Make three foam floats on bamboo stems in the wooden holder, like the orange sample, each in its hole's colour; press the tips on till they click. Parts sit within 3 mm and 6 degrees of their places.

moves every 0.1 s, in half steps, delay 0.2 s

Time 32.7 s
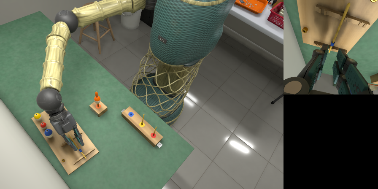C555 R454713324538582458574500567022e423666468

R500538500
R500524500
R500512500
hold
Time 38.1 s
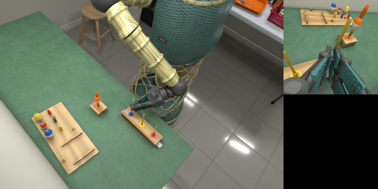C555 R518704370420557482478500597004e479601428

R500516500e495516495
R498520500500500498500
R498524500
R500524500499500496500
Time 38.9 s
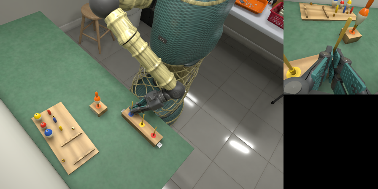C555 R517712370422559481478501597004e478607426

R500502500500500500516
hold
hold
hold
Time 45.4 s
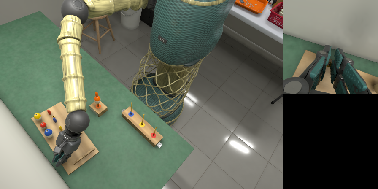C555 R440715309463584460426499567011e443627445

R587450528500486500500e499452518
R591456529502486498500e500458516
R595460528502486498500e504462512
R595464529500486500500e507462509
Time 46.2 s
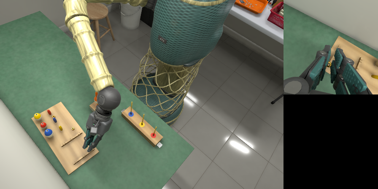C555 R476696320471583453414500552011e445609450

R600476532500486498500e516474498
R598478532502486500500e519476493
R597478530502484500500e523476491
R599480530500484500500e525476490
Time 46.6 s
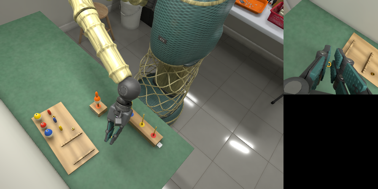C555 R497690327477583450409500542011e448603450

R599482530500486500500e525478488
R598482532500486500500e526480486
R598488532502486498500e528482484
R595490528502486498500e532486481
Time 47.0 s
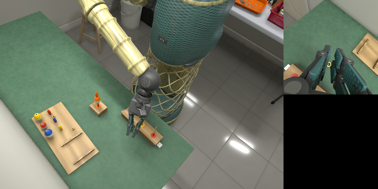C555 R519686333482583448405499532011e454598447

R580496525500490500500e530490482
R564502521500494500500e526494482
R538508513
R517514506
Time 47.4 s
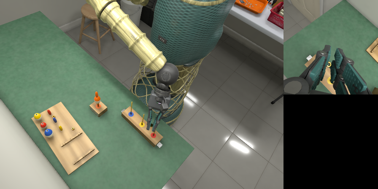C555 R537684339486584447403500524011e460595443

R504512501
hold
hold
hold
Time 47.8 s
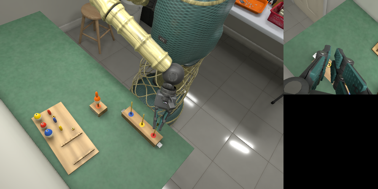C555 R541687340487584447403500523011e462596442

R500506498
R499514496
R500514498
R500510500
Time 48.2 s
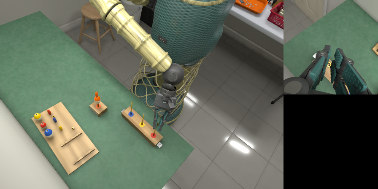C555 R541687340487584447403500523011e462597441

R500510500
R500512500
R500514500
R500518502e497514494
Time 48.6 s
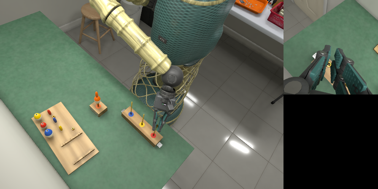C555 R541690340487584447403500523011e462597441

R500528500e497520492
R500538500e500524488
R502548500e502526486
R502550500e502528484
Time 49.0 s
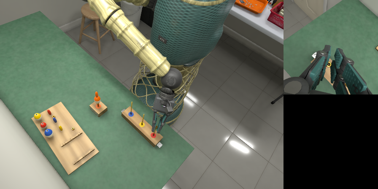C555 R541695340487584447403500523011e462601439

R500548500e504528483
R500542500e500524488
R500528500
R498516500
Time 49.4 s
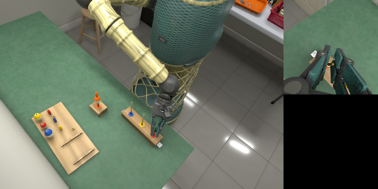C555 R541705340487584447403500523011e462607436

hold
hold
hold
R498500500500500502513
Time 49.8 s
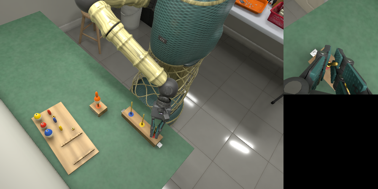C555 R541708340488584447403500523011e462608435

hold
hold
R500498500500500500500
R502492500
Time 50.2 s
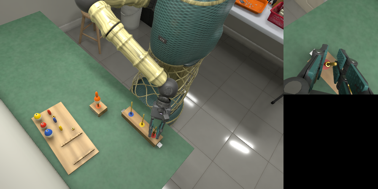C555 R541709340487584447403500523025e462608435

R500480500
R500458502
R500432502e497464521
R496418501e494460525
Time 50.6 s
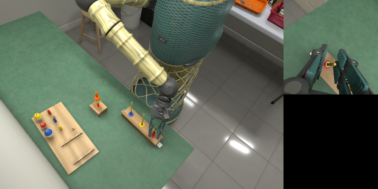C555 R541706340487584447403500523025e462605437

R490418499e490460530
R468430501e479466537
R436448503e461478548
R410464503e445490555
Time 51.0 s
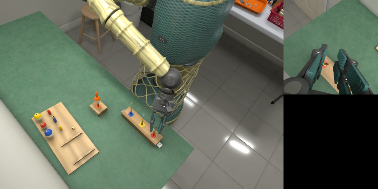C555 R539689340487584447403500523025e460597443

R398480505502502500500e441500555
R396490505e443506555
R398498505e445510555
R398502505500502500500e447514552
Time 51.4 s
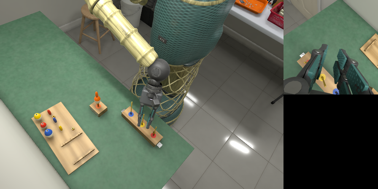C555 R520682341487584448403500524025e448596455

R396506505e451518550
R396510505502502500500e453520549
R398516505e456522547
R398518505e460524544
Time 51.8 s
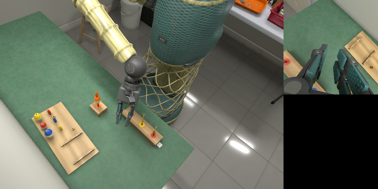C555 R497683342487584448403500525025e437600466

R400522505500502500500e462526542
R400526507e465528539
R402530504e467530537
R404538504502502500500e470534531
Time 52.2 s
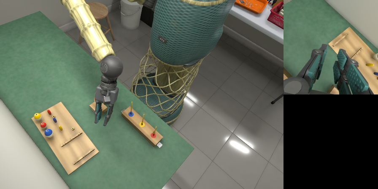C555 R475688343487585449403500526025e428605476

R406544506e474534526
R414552505e475540522
R420562504500502502500e478544515
R436570503e483542509
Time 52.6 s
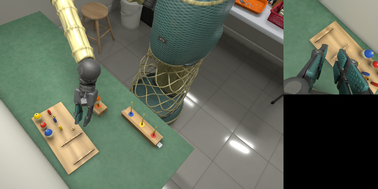C555 R455696345487586450404500526025e422613482

R458570502500502500500e488538502
R478556501e493528497
R492538501e497520494
R500520500e498512498
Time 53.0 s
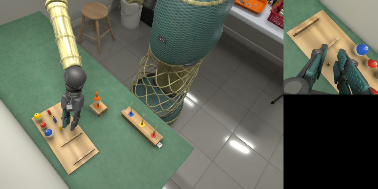C555 R443711345486586450404500527025e419622482

R502508500
hold
hold
hold
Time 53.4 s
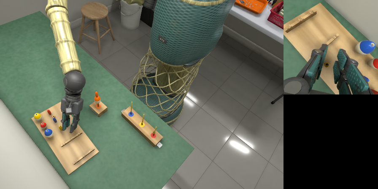C555 R442715346486586450404500527025e419623482

hold
R502498500
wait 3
R502510500
R502520502
R503528504
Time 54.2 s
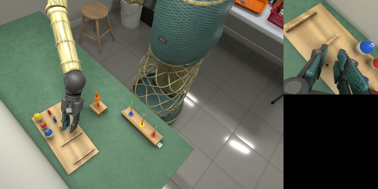C555 R442715345486586450404500527025e419623482

R500530502
R500524502
R500516500
R500508500
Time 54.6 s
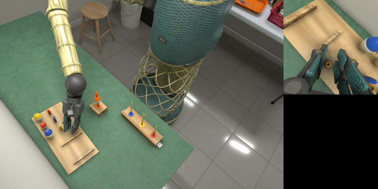C555 R442721346486586450404500527025e419626481

R500504500
hold
R502500500500500502484
hold
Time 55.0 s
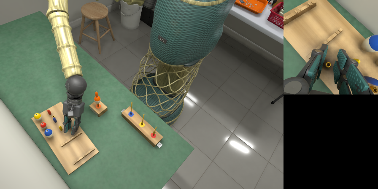C555 R442723346486586450404500527025e419626480

hold
hold
R500498500500500500495
hold
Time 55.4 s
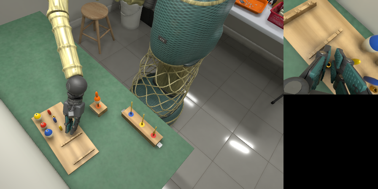C555 R442723346485586450404499527012e419626480

R500500500
Re498508500
hold
hold
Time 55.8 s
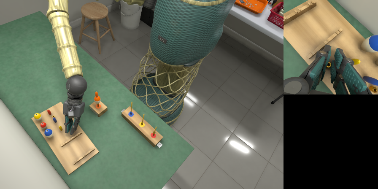C555 R442723346485586451404499527011e419626480

hold
R500484500
R502468502
R508442503e502470512
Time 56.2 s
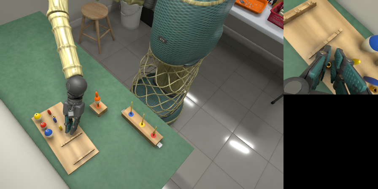C555 R442722346485586450404499527011e419626480

R519422505500498500500e501462520
R538410511500496500500e505452519
R559414520502494500500e508450515
R576424523502494500500
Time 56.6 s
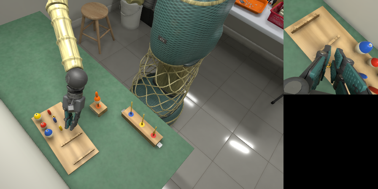C555 R446707347486585450403499526011e420618484

R586434524500494498500
R593444527500492498500e515458504
R595452529500492500500e514464500
R597458530500494500500e517464493
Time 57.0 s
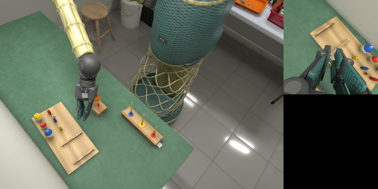C555 R464692353488585449402500522011e422607486

R599462530502494500500e521462489
R602466532502494500500e522466487
R604470531500494498500e526468482
R604476531500494498500e527468478
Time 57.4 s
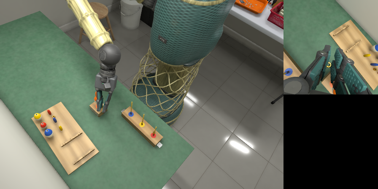C555 R485683359490585449401499517011e427600484

R599482530500492500500e528472474
R589490525e525478474
R570502520
R542510512502498498500
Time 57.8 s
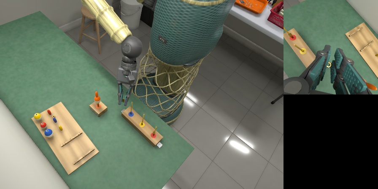C555 R506679365493585448401499513011e433593479

R519514505
R507512503
hold
hold
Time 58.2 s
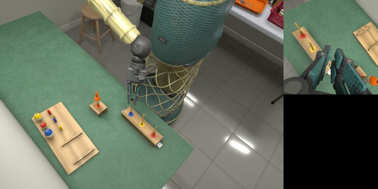C555 R512682367494585449401500512011e435593476

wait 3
R500500500
R498500500
hold
R500500500
hold
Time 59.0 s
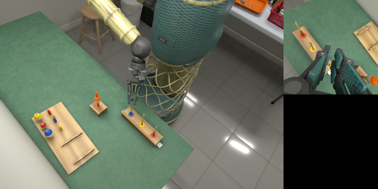C555 R512682367494586449401500512011e434593476

hold
R500508500
R502516502
R502516502
R500512500
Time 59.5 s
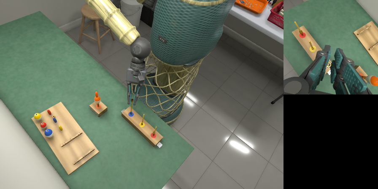C555 R512683367494586449401500512011e434594475

R500510500
R500512500e495512497
R500516500
R500522500
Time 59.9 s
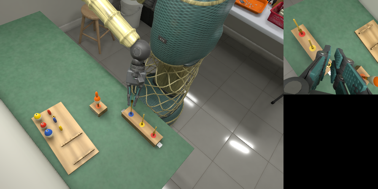C555 R512686367494586449401500512011e434595474

R502534500
R502548500e497528480
R502560498e495538477
R502566498e493542477
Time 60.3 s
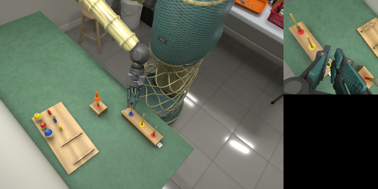C555 R512693367494586449401500512011e434599472

R502564500
R502552500
R500536500
R500518498
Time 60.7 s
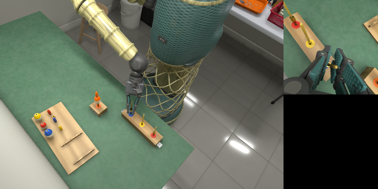C555 R513707367494586449401500512011e433607467

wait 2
R498500500
hold
R498500500500500500513
hold
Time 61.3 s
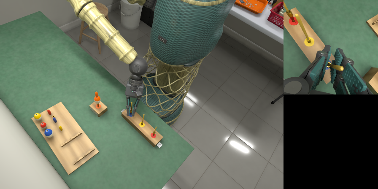C555 R513709367494586449401500512011e433609466

hold
hold
R502496500
R502486500
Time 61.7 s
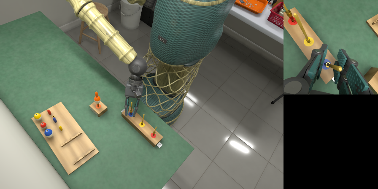C555 R512709367494586449401500512024e433609466

R500472500
R500444500e503470518
R500420500e506456525
R500408500e507446531
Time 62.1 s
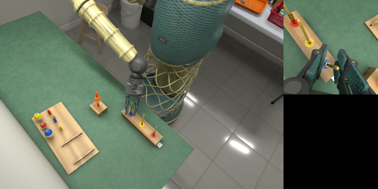C555 R513703367494586448401500512024e433605468

R500408500e507448533
R485422494e501462534
R466440489e495478533
R438462479498502502500e483496535
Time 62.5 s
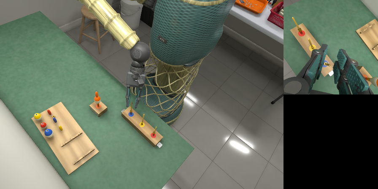C555 R511684367494585448401500512024e434594475

R415482470e475512534
R404498466e470524533
R402508466500502500523e472528526
R402514466e475530522
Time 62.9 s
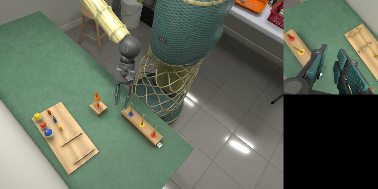C555 R495679361493585448401500513024e429596483

R402514466498502500500e477530520
R404518466498502500500e480532513
R404522466e481532511
R404524468498502502500e483532509
